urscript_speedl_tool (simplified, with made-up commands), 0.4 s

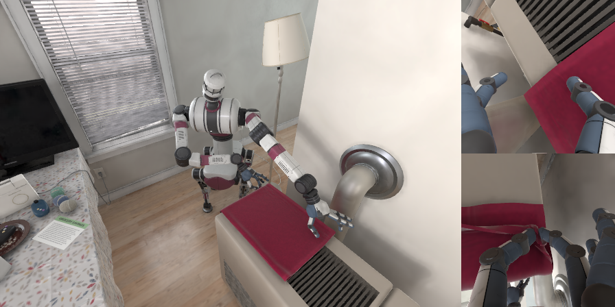R 149 943 964, 60 70 -39, 58 -5 81, 0, tips 0 -10 144, 23 77 146, 0 6 148, -23 77 145. L 405 830 570, 41 77 -49, -87 49 4, 82, tips 0 50 145, 23 -99 133, 0 -50 147, -23 -102 129. Camera 1615, -2 57 82, 100 3 0

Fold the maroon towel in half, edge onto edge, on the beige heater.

right: speedl(in_tool([0.000, 0.000, 0.000, 0.00, 0.00, 0.00]), a=5)
right: rq_move(255)
right: set_thumb([0.000, 0.000, 0.000])
right: set_index([0.000, 0.000, 0.000])
right: set_middle([0.000, 0.000, 0.000])
right: set_ring([0.000, 0.000, 0.000])
left: speedl(in_tool([0.036, 0.118, -0.070, -0.10, 0.36, -0.58]), a=5)
left: rq_move(0)
left: set_thumb([0.000, 0.033, 0.001])
left: set_index([0.000, 0.000, 0.000])
left: set_middle([0.000, -0.032, -0.001])
left: set_ring([0.000, 0.000, 0.000])
